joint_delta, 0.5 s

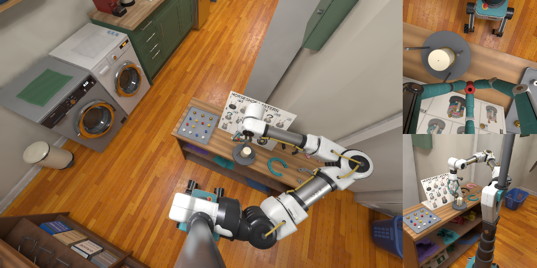R joints 112 47 -99 131 103 -85 16, 451 -124 178, 1 0 -100, 40 92 1, 14, tips 0 -13 199, 12 7 199, -11 6 199. Torso joints 367. Base. Camera 61 8 1010, 40 11 -91, 25 -97 0

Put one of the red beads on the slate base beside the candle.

R528700485577500447385486t500505499i492495497m509495497
